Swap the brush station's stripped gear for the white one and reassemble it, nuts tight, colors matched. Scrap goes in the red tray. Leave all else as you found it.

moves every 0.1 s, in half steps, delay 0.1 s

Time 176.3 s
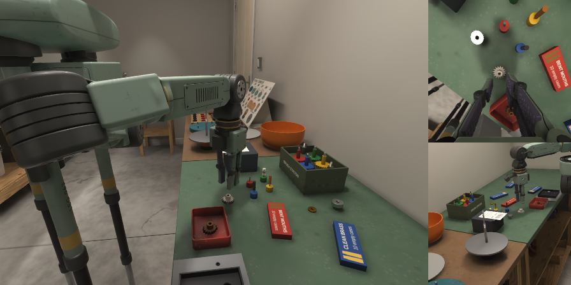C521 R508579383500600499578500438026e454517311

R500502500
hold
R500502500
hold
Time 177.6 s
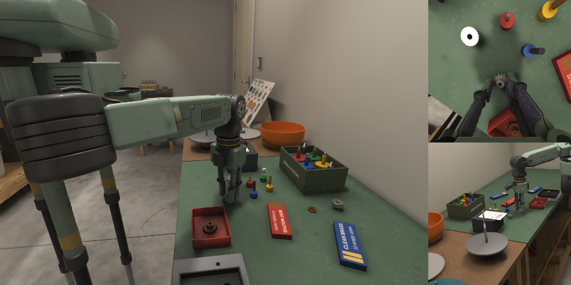C521 R508590384500600500579500438026e456522311

R500500500500500500474
R500500500
hold
hold
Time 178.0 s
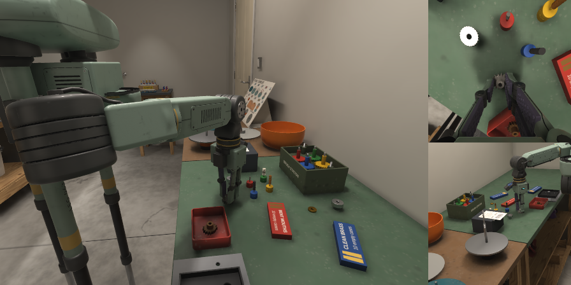C521 R508590384500600500579500438019e456522311

hold
hold
hold
hold
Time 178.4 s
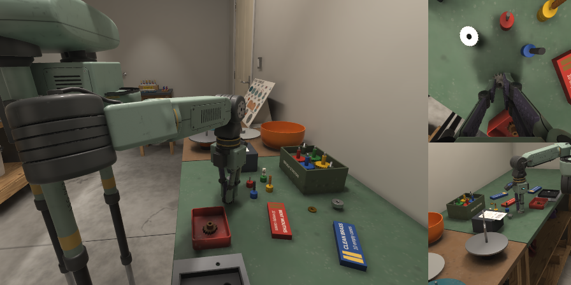C521 R508590384500600500579500438014e456522311

hold
hold
R502474500
R506448503
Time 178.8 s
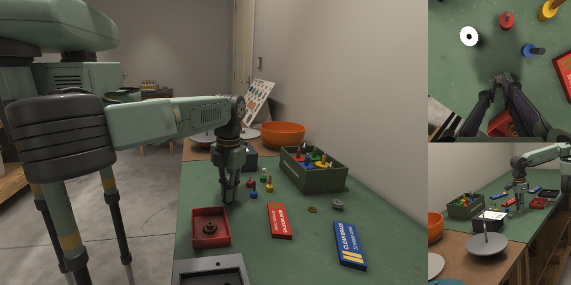C521 R508590384500600500579500438013e456522311

R527432511500498500500
R553430522500496500500
R576438532500496500500
R589450539500494500500
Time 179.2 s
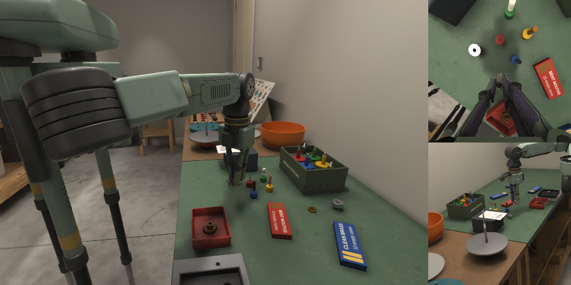C521 R516575388500600500580500439013e460516314

R595462540500494500500
R597466540500494498500
R599466541500494498500
R597466542500494498500
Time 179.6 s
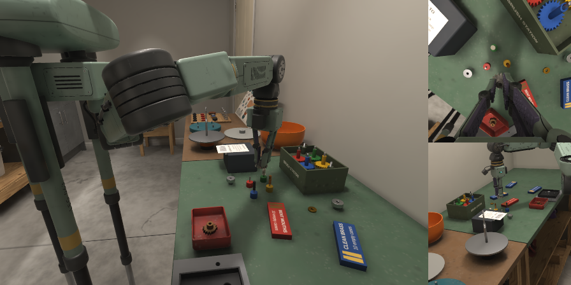C521 R536567396499600500582501443013e478512324

R597472542500494498500
R599476543
R599482541500496498500
R601486541500494498500
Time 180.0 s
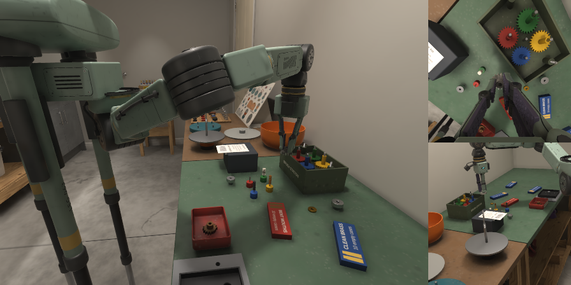C521 R556561406499600500584501446013e494510338

R595492540500494498500
R584496535500496496500
R559504522500496496500
R536510512
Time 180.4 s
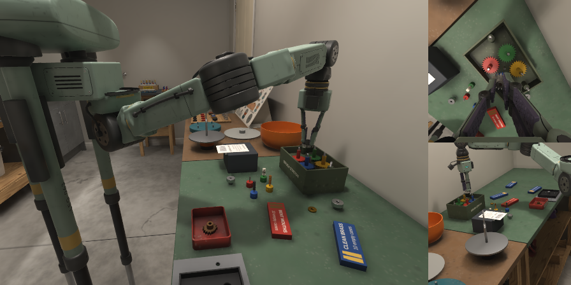C521 R575559414499600500586501449013e507512354

R515512504
R504508500
hold
hold
